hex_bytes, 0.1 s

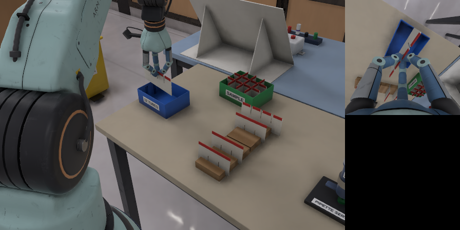R -80 512 921, -5 100 8, 75 -2 66, 0, tips 0 -9 146, 5 4 147, -6 4 146. Camera 644, -4 60 80, 100 6 0

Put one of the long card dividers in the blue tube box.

7FE8028098117F57F4FE8800800800800800800800800800
